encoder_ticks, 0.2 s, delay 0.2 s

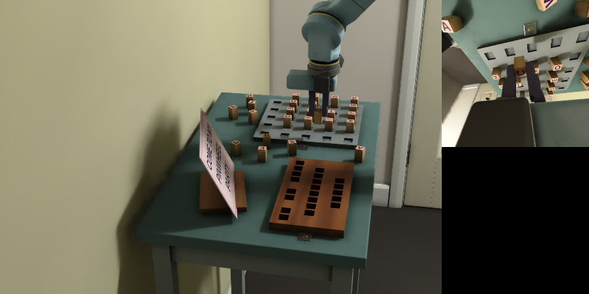R joints 5 31 3 107 -15 49 -105, 547 -29 901, 0 0 -100, 100 1 0, 16. Torso joints 469. Camera 405 1307 1516, 24 -85 -47, -97 -25 -4
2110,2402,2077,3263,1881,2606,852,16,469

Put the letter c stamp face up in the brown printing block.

1993,2423,2086,3222,1869,2629,972,6,469
